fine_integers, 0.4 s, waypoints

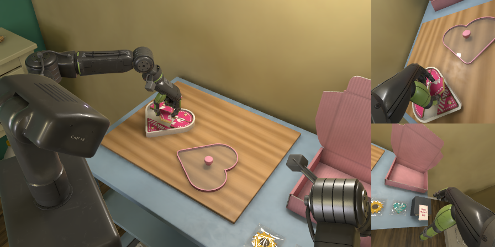R 479 -287 289, 1 1 -100, 100 0 1, 96, tips 15 -12 123, 21 106 124, 4 106 125, -13 107 122, -28 104 102. L 434 421 91, -20 8 -98, -92 33 22, 24, tips 15 -20 124, 15 -74 126, 6 -45 64, -10 -42 58, -21 -41 53. Base. Camera 46 -480 903, 34 67 -66, 88 -47 -1
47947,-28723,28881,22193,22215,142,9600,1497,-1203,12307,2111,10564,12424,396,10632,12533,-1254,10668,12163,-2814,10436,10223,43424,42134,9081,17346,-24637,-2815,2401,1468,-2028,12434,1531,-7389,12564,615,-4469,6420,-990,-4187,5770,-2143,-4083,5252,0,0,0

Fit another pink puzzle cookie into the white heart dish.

47962,-28682,28892,22196,22218,147,9600,1492,-1200,12307,2112,10562,12425,393,10631,12533,-1256,10666,12164,-2815,10434,10224,42950,49534,7255,13689,-26890,-3748,883,1585,-2714,12337,1604,-6677,12471,616,-4426,6446,-999,-4205,5751,-2106,-4085,5243,1,2,0
